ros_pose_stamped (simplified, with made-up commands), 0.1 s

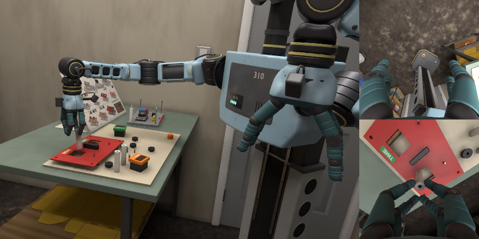R 545 -384 910, 1 0 -100, -22 97 0, 14, tips 19 -14 131, 19 16 131, -19 7 131, -19 -7 131. L 301 300 1091, 0 0 -100, 48 -88 0, 112, tips 19 66 131, 19 -66 131, -19 -66 131, -19 66 131. Base. Camera 631 542 1237, -46 -84 -28, -88 46 9
right_pose: {position: {x: 0.5452, y: -0.3844, z: 0.9099}, orientation: {x: -0.112, y: 0.994, z: 0.001, w: 0.005}}
right_gripper: {position: 0.0138}
right_thumb: {thumb_x: 0.0187, thumb_y: -0.0136, thumb_z: 0.1306}
right_index: {index_x: 0.0186, index_y: 0.0164, index_z: 0.1313}
right_middle: {middle_x: -0.0186, middle_y: 0.0074, middle_z: 0.1307}
right_ring: {ring_x: -0.0186, ring_y: -0.0074, ring_z: 0.1307}
left_pose: {position: {x: 0.3011, y: 0.3002, z: 1.0915}, orientation: {x: 0.969, y: 0.246, z: -0.001, w: 0.001}}
left_gripper: {position: 0.1117}
left_thumb: {thumb_x: 0.0186, thumb_y: 0.0661, thumb_z: 0.1311}
left_index: {index_x: 0.0186, index_y: -0.0661, index_z: 0.1310}
left_middle: {middle_x: -0.0186, middle_y: -0.0661, middle_z: 0.1310}
left_ring: {ring_x: -0.0186, ring_y: 0.0661, ring_z: 0.1310}
base: {forward: 0.0000, left: 0.0000, turn_left: 0.000}

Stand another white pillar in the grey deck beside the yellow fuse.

right_pose: {position: {x: 0.5427, y: -0.3853, z: 0.9273}, orientation: {x: -0.113, y: 0.994, z: 0.002, w: 0.003}}
right_gripper: {position: 0.0106}
right_thumb: {thumb_x: 0.0187, thumb_y: -0.0131, thumb_z: 0.1307}
right_index: {index_x: 0.0186, index_y: 0.0145, index_z: 0.1301}
right_middle: {middle_x: -0.0186, middle_y: 0.0063, middle_z: 0.1303}
right_ring: {ring_x: -0.0186, ring_y: -0.0063, ring_z: 0.1304}
left_pose: {position: {x: 0.3012, y: 0.3002, z: 1.0914}, orientation: {x: 0.969, y: 0.246, z: -0.001, w: 0.001}}
base: {forward: -0.0001, left: -0.0002, turn_left: 0.000}
